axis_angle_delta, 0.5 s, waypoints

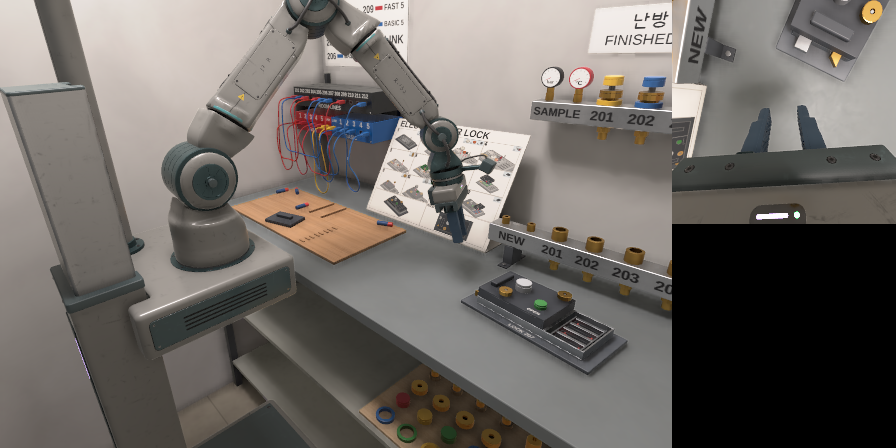R 514 -267 110, 11 -23 -97, -91 -41 -1, 30. Base. Camera -220 -750 511, 57 72 -40, 77 -64 -5

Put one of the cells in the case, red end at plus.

position: 5.0 19.6 -1.6; rotation: 0.90 0.44 -0.05 9.8
base: 0.0 0.0 0.0
